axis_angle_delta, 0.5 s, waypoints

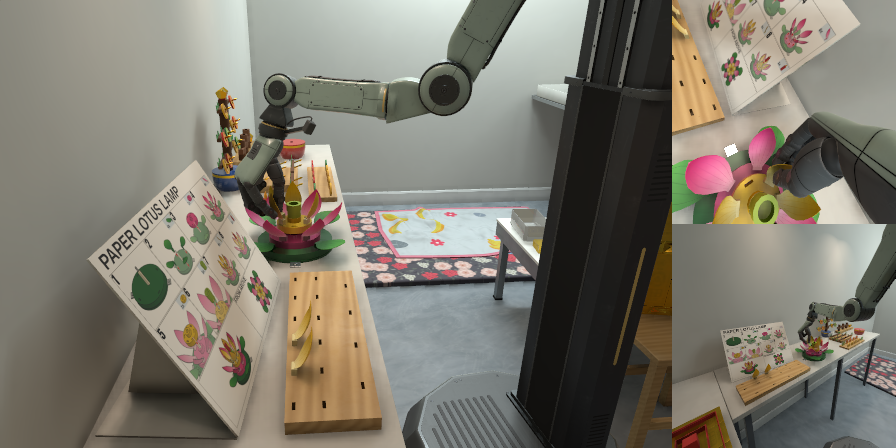R 574 -201 110, -28 -15 -95, 88 35 -31, 0, tips 19 45 149, 31 64 150, 8 65 150, -14 52 68. Base. Camera 638 878 517, -18 -91 -38, -98 19 0

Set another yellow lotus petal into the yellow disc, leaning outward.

position: 0.1 0.1 1.5; gripper: 1.9; thumb: 0.0 -0.8 0.0; index: 0.0 1.1 0.0; middle: 0.0 0.9 0.0; ring: 0.0 -0.2 0.9
base: 0.0 0.0 0.0
